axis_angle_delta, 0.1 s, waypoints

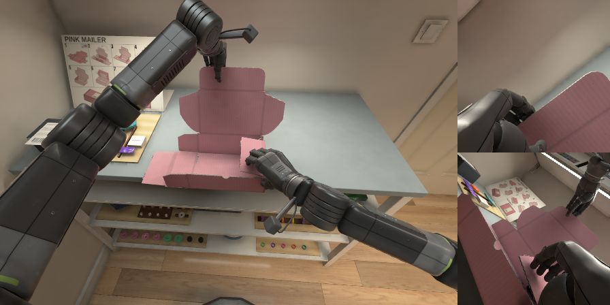R 449 -65 945, 52 19 -83, 65 54 53, 55, tips 15 11 125, 21 83 125, 4 80 125, -12 76 122, -27 77 109. L 687 51 1119, 20 -2 -98, -98 7 -20, 29, tips 16 -28 123, 20 -71 124, 4 -73 124, -12 -72 122, -27 -78 109. Base. Head 2 45. Camera 85 2 1409, 69 3 -73, 4 -100 0

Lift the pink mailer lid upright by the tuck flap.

right position: 0.0 0.0 0.0; rotation: -0.60 -0.16 -0.78 0.8; gripper: 5.4; thumb: -0.1 0.0 0.0; index: 0.0 -0.3 0.0; middle: 0.0 0.0 0.0; ring: 0.0 0.0 0.0; little: 0.0 0.1 0.0
left position: -2.1 0.0 0.9; rotation: -0.04 -0.99 -0.13 2.8; gripper: 1.9; thumb: 0.0 -0.7 -0.1; index: 0.0 0.5 0.0; middle: 0.0 0.4 0.0; ring: 0.0 0.4 0.0; little: 0.0 -0.1 0.0
base: 0.0 0.0 0.0
head: -0.2 -0.1
